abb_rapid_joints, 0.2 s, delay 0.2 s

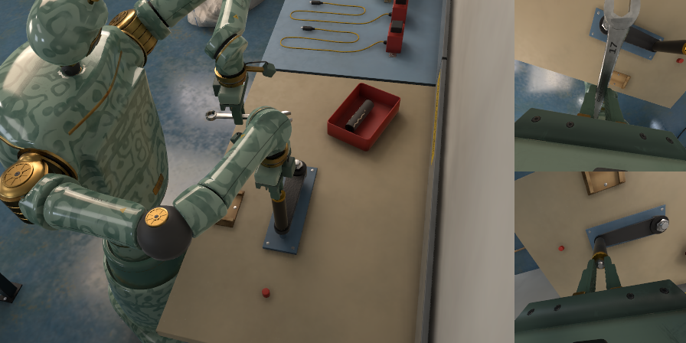R joints 103 15 -94 88 -118 107 43, 484 -27 1034, 0 0 -100, 7 100 0, 16. L joints 123 39 -102 127 139 -98 120, 356 134 1089, 0 0 -100, 10 -99 0, 17. Torso joints 339. Base. Camera 705 -656 1955, -24 57 -78, 96 25 -11
T_ROB_R: MoveAbsJ [102.7,15.0,-93.6,88.0,-118.2,106.6,42.6], vmax, fine, tool0;
T_ROB_R: g_MoveTo 16.0;
T_ROB_L: MoveAbsJ [123.0,39.0,-102.3,126.6,139.2,-98.5,120.0], vmax, fine, tool0;
T_ROB_L: g_MoveTo 16.6;
Set_torso [339.4];
Set_base [0.0,0.0,0.0];

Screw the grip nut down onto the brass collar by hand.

T_ROB_R: MoveAbsJ [98.5,15.2,-88.0,88.0,-125.2,112.4,90.9], vmax, fine, tool0;
T_ROB_R: g_MoveTo 0.0;
T_ROB_L: MoveAbsJ [123.0,38.9,-102.4,126.6,139.2,-98.4,120.0], vmax, fine, tool0;
T_ROB_L: g_MoveTo 0.0;
